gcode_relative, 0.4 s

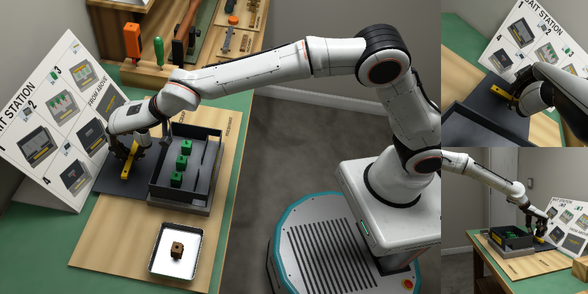R 818 -172 65, 7 -3 -100, 94 -34 7, 12, tips 21 50 176, 34 83 178, 9 84 178, -14 58 85, -30 57 76. Base. Camera 740 451 852, -17 -60 -78, -98 20 6

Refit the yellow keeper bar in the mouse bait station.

G91 G1 X-1.4 Y0.8 Z18.6 A0.0 B0.0 C0.0 S0.0
M100 (ring) -0.8 0.6 -3.1
M100 (little) -0.5 1.1 -2.4
